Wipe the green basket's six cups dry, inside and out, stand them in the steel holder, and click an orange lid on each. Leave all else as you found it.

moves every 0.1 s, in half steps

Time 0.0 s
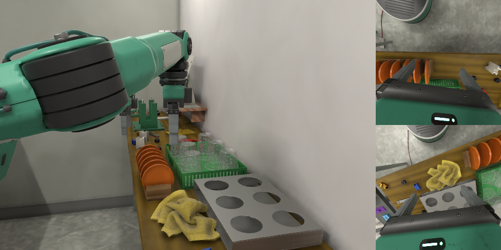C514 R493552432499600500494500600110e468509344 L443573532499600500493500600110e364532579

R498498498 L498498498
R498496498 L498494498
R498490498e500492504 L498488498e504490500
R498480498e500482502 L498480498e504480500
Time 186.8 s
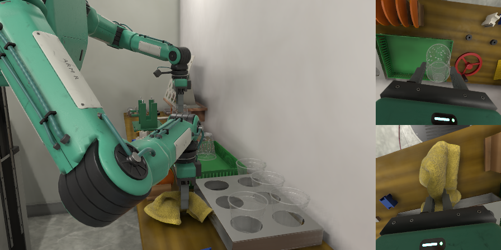C514 R499599438500600500486500599017e473543350 L493558558499600500485500599060e420482610

R498410500
R498420500e526478498
R500442498
R498464498
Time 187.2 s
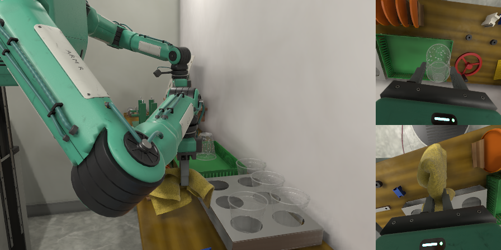C514 R499584438500600499486501599017e478539349 L493558558499600500485500599060e420482610

R498484498
hold
hold
hold
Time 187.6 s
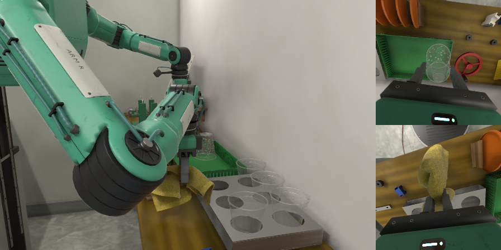C514 R499583438500600499486501599017e479538349 L493558558499600500485500599060e420482610

R498498498502498500500
R498500498
hold
hold
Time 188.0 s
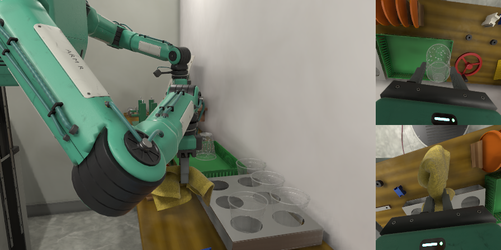C514 R499583438500600500486500599017e478538349 L493558558499600500485500599060e420482610

hold
hold
R498492502506500498500 L501496486494498502500
R496484506511502491500 L502496474488498507500e520502497
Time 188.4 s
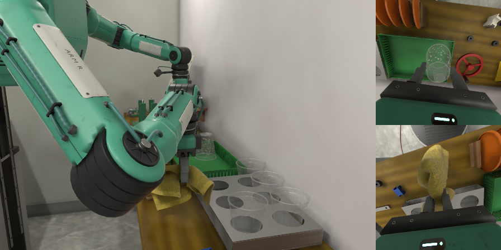C514 R499582439502600502487498599017e478538348 L494558556498600497484503599060e420482610

R495474512519504485500 L507496457481498513500e534506494
R493466519527504480500 L510494441475498518500
R492462523530506478500 L509494435471496520500
R492460523530506476500 L509494435470496522500
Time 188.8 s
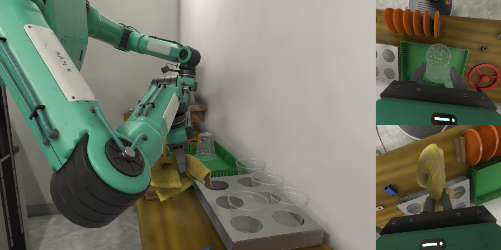C514 R498576443515597518489484598016e474539343 L496557546487597480481517597060e428485608

R492458523530506476500 L509494437470496522500
R492458523530506478500 L511492435470496522500
R489460521530506478500 L511490435469496520500
R490460523533506480500e466508478 L509490437471496520500
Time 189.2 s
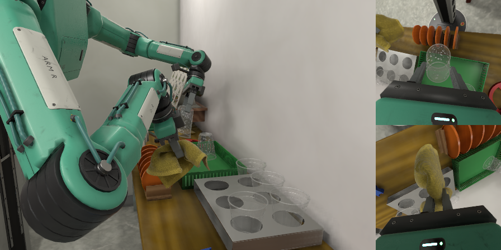C514 R496567448533587536489465593016e467541339 L499556532472586458474535590060e437490604

R490460523535506481500e464508479 L510492439471496520500
R490460523537506483500e459510481 L510490441469496520500
R490462525537506487500e457512483 L508490447470496522500
R488464527537504489500e455512485 L507490451470498522500
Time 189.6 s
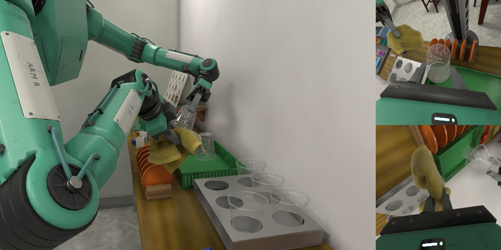C514 R494558454546569557488442580016e459544335 L501554518459566437463551577060e445497599

R488468527540504493500e453512485 L507490455469496520500
R488468525540502497500e453512487 L507490459469496520500
R488470523540502499500e455512489 L505488464471496520500
R486472525540500501500e455512493 L504488468471496520500
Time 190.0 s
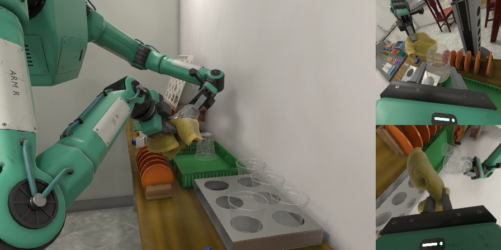C514 R492551460548549572488422561016e449547333 L503552510452542423452561563060e449504594

R488474525540500501500e456514497 L502488474469496520500
R488474525540500503500e454516501 L502490476470496522500
R488474523540500503500e450518508 L502490478472496522500
R488474523540500503500e447520514 L503488480469496520500
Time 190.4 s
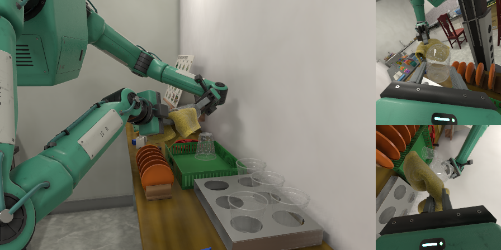C514 R489546466548528583490407536015e439551334 L505549505450515415439564547060e451512589

R487474521540500503500e445524520 L503488480469496520500
R490476523536500503500e452526528 L503490482473496520500
R504488534524500500500e483526541 L503492486479498516500e500538474
R519502547e516524551 L501494492485498509500e496534478
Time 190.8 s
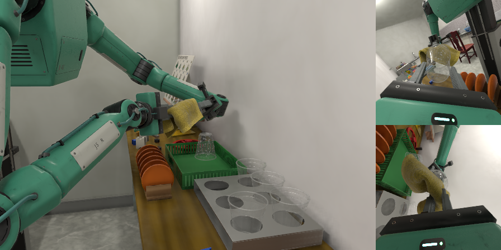C514 R489542472548511587491402517015e430556340 L505548502451494413431564534060e452520584

R526508552e532520554 L500496494492500505500e497518486
R526508550502500502500e532516552
R523506544e530514548 L498498498
R521504543e527512546
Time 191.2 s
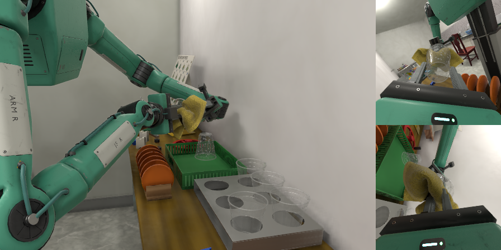C514 R496545484548511587492402517015e436560351 L506548502451489413429563532060e451522582

R521502541e527510544
R521502539e525508542
R521504539e523508542 L498498498500500500497
R519502537e523506540 L498498496505500508500
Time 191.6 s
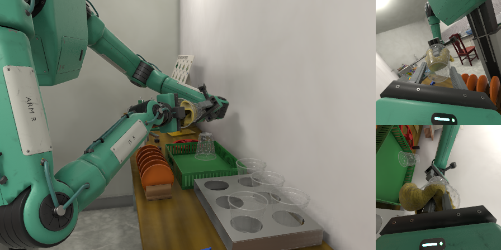C514 R501546494548511587492402517015e442562361 L506547502452489413429563532059e451522582

R514500527e516502531 L498498496523504540500e500506496
R507498516e511502519 L496498496544510575500e497510492
R502496506 L496498494551512591500e499510492
L496500494553512594500e504500498
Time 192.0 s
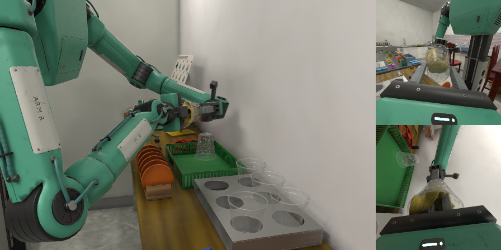C514 R503547497548511587492402517015e444563365 L506547502451489413413504549059e450523582

R500496498 L496500496555512596500e504500498
L498500498555510594500
L496500498553510594500e504498500
R498496496 L496500498553512594500e500508494
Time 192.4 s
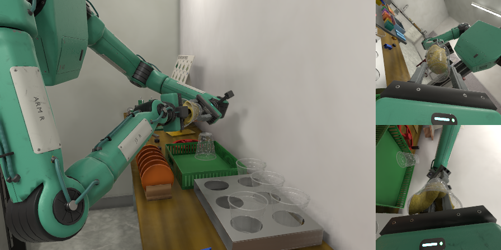C514 R503547497548511587492402517015e444563365 L506547502452489413443429541059e451522582

R493494486 L496500496553512594500
R486494475 L498498496551510589500
R477492458 L498498496532506554500
R468490442 L498498498511502517500
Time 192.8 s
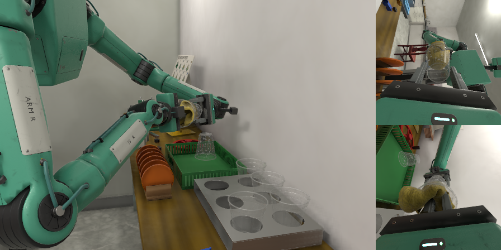C514 R500546492548511587492402517015e441562360 L506547502452489413489402518059e452520583

R463492434
R461490433
R458490425 L498500500504502496500
R456492417504502500500e448468418 L498500502507506489500
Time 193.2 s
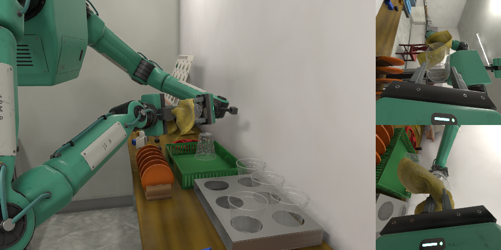C514 R490544474548511587492402517015e432558345 L506548502451492413488402516059e452520583

R463506410504508502500e426466423 L498500504515508481500
R477526409504514504500e400472443 L500502504520510474500
R505554425505522508500e383492488 L501502508520512472500
R528576444505530510500e382510533 L501502510520514472500
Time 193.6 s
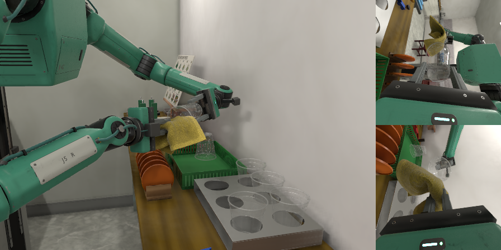C514 R488552457558511581498401516015e412552333 L506548504444514418471404504059e455515585

R533586459505528510500 L501504510522514472500
R530586472505524510500 L503506508522512472500
R525582482503518508500 L504506504522512472500
R518574493502510504500 L506506498522512472500
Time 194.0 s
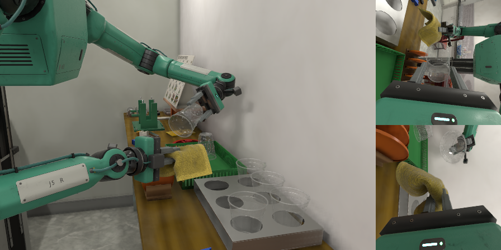C514 R495570452569513571504401513015e395556344 L507550505442539428451413492059e458509586

R514568499502506504500 L507508491522512472500
R512562503 L509510483522514472500
R510562505500504502500 L510512475522514470500
R512558505500506504500 L512516469522512470500
